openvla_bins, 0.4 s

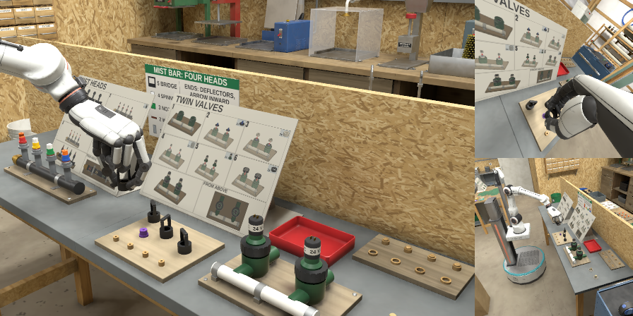R -261 49 1135, 2 94 35, 99 4 -15, 20, tips 22 47 176, 34 88 178, 9 89 178, -15 61 79, -31 59 72. Base. Camera 581, 0 -94 -35

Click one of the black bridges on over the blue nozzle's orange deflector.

78 96 174 129 119 123 10 128 128 128 128 128 128 128 128 128 128 128 128 128 128 128 128 128 128
